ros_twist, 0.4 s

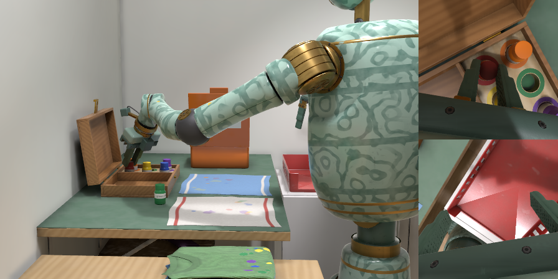R 402 -274 155, 25 0 -97, -1 -100 0, 110. L 692 267 61, 53 2 -85, 0 -100 -3, 23. Base. Camera -690 1351 399, 69 -71 -15, -72 -69 0

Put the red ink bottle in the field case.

right_twist: {linear: {x: 0.000, y: 0.000, z: 0.000}, angular: {x: 0.00, y: 0.00, z: 0.00}}
right_gripper: {position: 0.110}
left_twist: {linear: {x: 0.000, y: -0.001, z: 0.000}, angular: {x: 0.00, y: 0.00, z: 0.01}}
left_gripper: {position: 0.036}
cmd_vel: {linear: {x: 0.000, y: 0.000}, angular: {z: 0.000}}
